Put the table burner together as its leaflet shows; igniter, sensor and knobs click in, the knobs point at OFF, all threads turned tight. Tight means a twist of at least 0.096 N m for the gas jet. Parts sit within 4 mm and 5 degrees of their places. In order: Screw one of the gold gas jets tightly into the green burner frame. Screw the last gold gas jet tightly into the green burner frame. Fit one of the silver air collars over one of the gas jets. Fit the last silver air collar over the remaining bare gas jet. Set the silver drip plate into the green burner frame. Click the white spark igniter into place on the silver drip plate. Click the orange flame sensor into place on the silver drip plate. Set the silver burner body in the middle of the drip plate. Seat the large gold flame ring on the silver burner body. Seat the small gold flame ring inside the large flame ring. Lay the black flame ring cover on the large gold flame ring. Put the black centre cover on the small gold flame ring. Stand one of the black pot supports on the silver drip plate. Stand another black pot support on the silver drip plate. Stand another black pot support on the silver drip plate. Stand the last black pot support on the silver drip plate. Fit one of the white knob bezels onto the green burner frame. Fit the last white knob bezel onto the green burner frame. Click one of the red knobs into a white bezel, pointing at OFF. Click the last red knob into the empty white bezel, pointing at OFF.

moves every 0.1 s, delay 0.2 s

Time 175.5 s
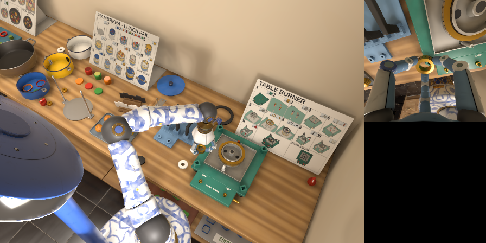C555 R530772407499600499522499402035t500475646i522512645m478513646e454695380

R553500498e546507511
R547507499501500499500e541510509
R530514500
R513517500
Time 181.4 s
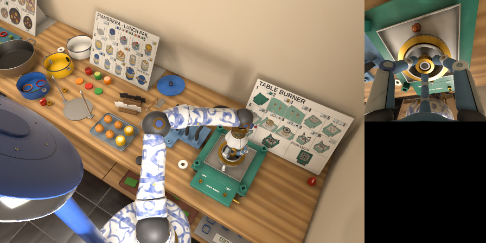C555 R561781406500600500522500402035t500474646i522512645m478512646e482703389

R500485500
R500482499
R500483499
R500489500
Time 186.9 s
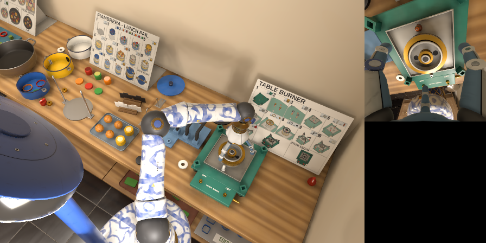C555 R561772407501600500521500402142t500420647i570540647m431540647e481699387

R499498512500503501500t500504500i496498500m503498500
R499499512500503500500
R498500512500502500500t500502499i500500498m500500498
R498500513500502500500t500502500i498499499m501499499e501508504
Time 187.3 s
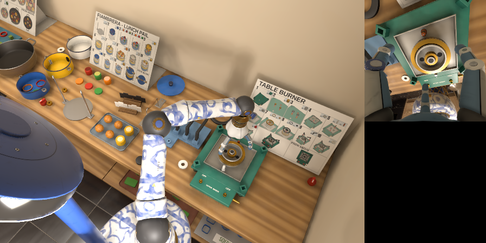C555 R561770412500600500517500402133t500425648i564537648m436537648e482700388

R499500513500503500500t500503499i497498499m503498499
R499501513500503500500t500504500i496498500m503498500
R499501512500502500500i496497500m504498500
R499502512500502500500t500503500i496497500m504498500
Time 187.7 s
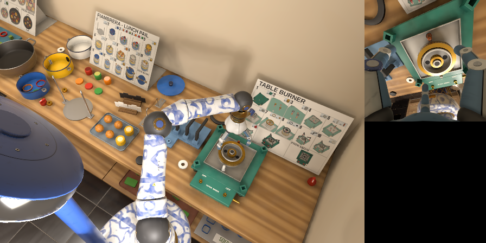C555 R560770418500600499514499401127t500428647i561536647m438536647e483703389

R499502512501503500500t500503500i496497500m504498500
R499502512t500505500i496498500m504498500
R499502512500502500500t500503500i496498500m504498500
R498502513500503500500t500505500i495498500m504498500
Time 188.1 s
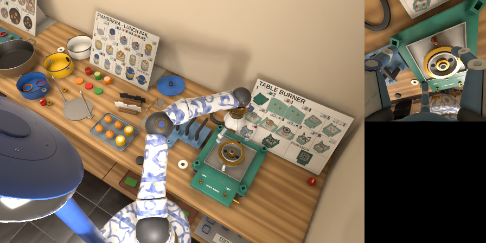C555 R560771423500600500510500401118t500432647i557532647m442534647e484705390

R498503513500503500500t500508500i496497500m504498500
R499503512500502500500t500505500i496497500m504497500
R499503512500502500500t500507500i496498500m504497500
R499503513501503500500t500503500i495498500m504497500
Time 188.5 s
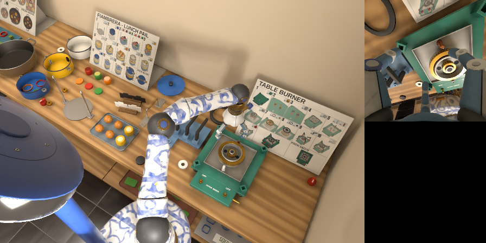C555 R559772428500600499507499400106t500439647i552530647m446531647e485707391

R499503513t500506500i496498500m504498500
R499503512500502500500t500503500i495497500m504498500
R499504512500503500500t500501500m504498500
R499504512500503500500t500503500i496497500m504498500
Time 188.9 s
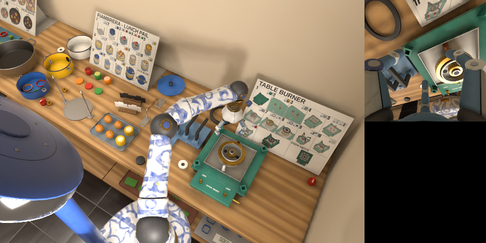C555 R559773434500600500503500400095t500445647i547527646m451528647e488710392

R499504512500502500500t500502500i496498500m504498500
R498504512501502500500t500505500i496497500m504498500
R499504513501503500500i496498500m504497500
R499504513t500507500i496497499m504497500
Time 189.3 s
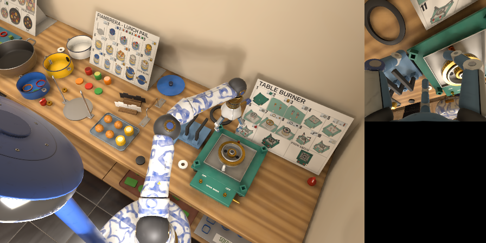C555 R559775439500600499500499400086t500448647i542524646m455526647e490712393

R500505512500502500500t500505500i496498498m504497500
R499505512500503500500t500505500i496498497m504498499
R499505512500503500500t500505497i496498496m505498498
R499505513501502500500t500505495i495497494m504498496
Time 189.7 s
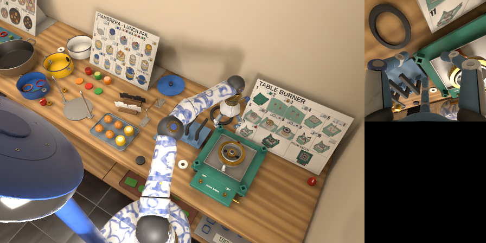C555 R558777444500600499496499400074t500454647i538521645m460523647e493715393

R499505513501502500500t500505494m505497494
R499506512500503500500t500504494i496498494m504498494
R499507512500503500500t500505493m504498494
R499507512t500504495i496498494m504498494
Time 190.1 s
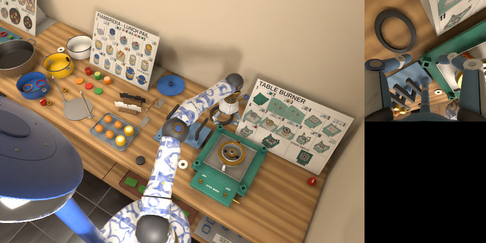C555 R558780450500600499492499400061t500461641i532518639m466520641e497719394

R498508512501502500500m504498494
R499509512501503500500t500502498i496498498m504497496
R499510512500503500500t500502498i497498499m504497498
R499513512500502500500t500503497i497498500m504498499
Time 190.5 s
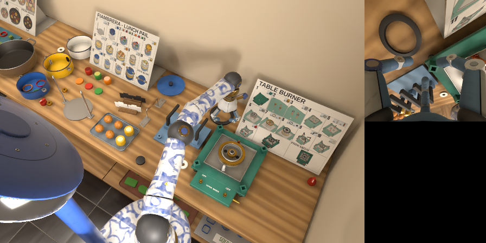C555 R557783455500600499489499401051t500465635i527516633m471517634e502723394

R499522509t500503498
R500530506501501500500t500504499
R500530503
R500523502t500500501i498499499m502498499
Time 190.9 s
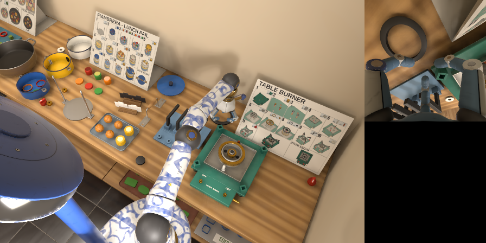C555 R557791459500600499486499401043t500469632i525514633m475515633e509729393

R500514501t500502499i495497498m506496498
R500507500t500501500i501500500m500499500
Ri501501501m498501501
R500501500m497502501
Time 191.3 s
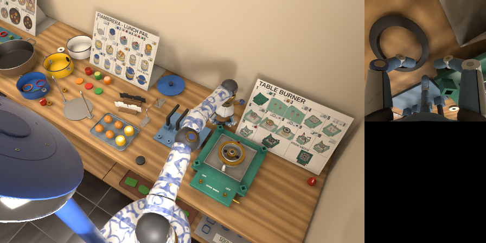C555 R557799460500600500486500401037t500471632i522513632m478512632e508734394

hold
Ri501500500
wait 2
R500508501
R499515502500500501500
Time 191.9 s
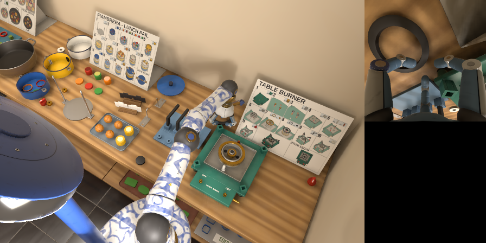C555 R557800459500600500486500401040t500471633i524514633m476514633e508734394

R499518501
R500515500
R500509500
R500503500
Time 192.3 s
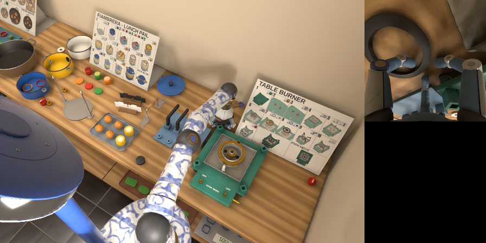C555 R556806460499600500486499401040t500471633i524514633m476514633e509737394

R500502500
Rt500503500i498499500m502499500
Rt500505500i496498500m504498500
hold
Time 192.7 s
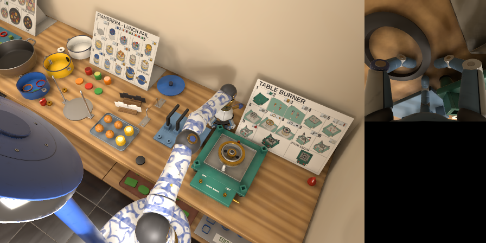C555 R556807460499600500486500401040t500472632i524514632m476514632e509738394

Rt500504501i497498501m504498501
Ri497498501m504498501
Rt500502501i497498501m504498501
Rt500503500i496498500m504497500
